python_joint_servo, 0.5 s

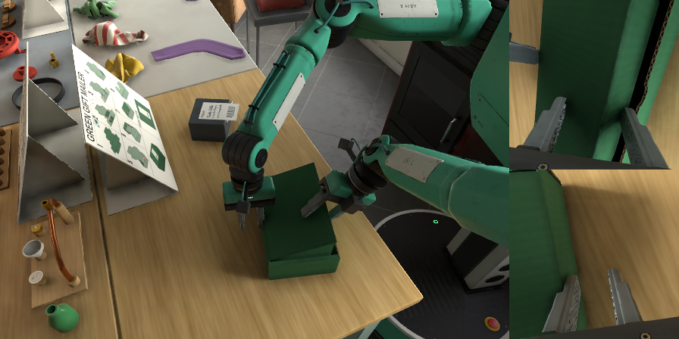R joints 97 6 -117 62 118 -61 -41, 709 29 65, 0 20 -98, 100 -3 -1, 30. L joints 115 17 -129 120 57 -60 24, 561 55 107, 57 -2 -82, -82 3 -57, 57. Torso joints 590. Base. Camera 746 473 798, -7 -64 -77, -99 15 -3
right.servo_j([1.693, 0.102, -2.048, 1.076, 2.058, -1.073, -0.716])
right.gripper.move(0.030)
left.servo_j([2.009, 0.305, -2.248, 2.097, 0.988, -1.046, 0.412])
left.gripper.move(0.057)
torso.move(0.590)
base.move(0.000, 0.000, 0.000)

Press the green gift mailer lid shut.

right.servo_j([1.719, 0.148, -2.040, 1.098, 2.067, -1.099, -0.741])
left.servo_j([1.970, 0.359, -2.139, 1.929, 1.511, -1.033, -0.054])
left.gripper.move(0.058)
